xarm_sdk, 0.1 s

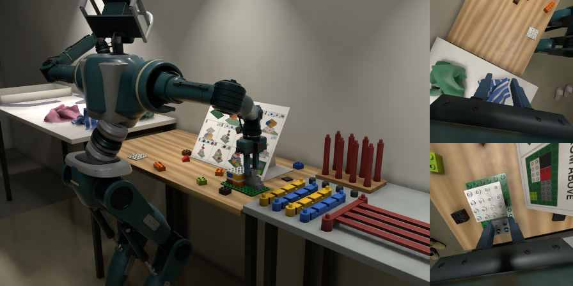R 298 -409 65, -1 0 -100, 100 -4 -1, 30. L 285 501 322, 9 -33 -94, -97 -24 -1, 40. Base. Camera -785 -1367 584, 66 70 -28, 73 -69 -1
right.set_servo_cartesian([297.8, -408.6, 65.4, -179.7, 0.2, 87.5])
right.set_gripper_position(235)
left.set_servo_cartesian([284.7, 501.1, 321.8, -179.7, -20.1, -76.1])
left.set_gripper_position(312)
base.move(0.0, 0.0, 0.0)

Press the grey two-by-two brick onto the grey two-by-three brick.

right.set_servo_cartesian([297.1, -407.9, 57.8, -179.7, 0.1, 87.6])
right.set_gripper_position(0)
base.move(0.0, 0.2, 0.0)
